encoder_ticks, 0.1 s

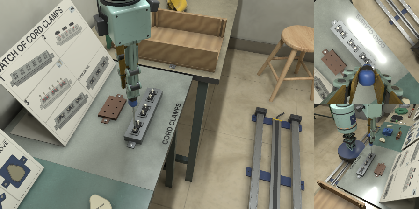R joints 40 37 100 0 44 99, 631 -500 215, -1 0 -100, -67 75 0, 32. Torso joints 145. Camera 394 28 726, 21 -67 -71, -96 -29 0
2499,2471,3180,2042,2544,3174,32,145

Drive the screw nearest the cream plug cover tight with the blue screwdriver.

2502,2473,3184,2048,2533,3407,0,145
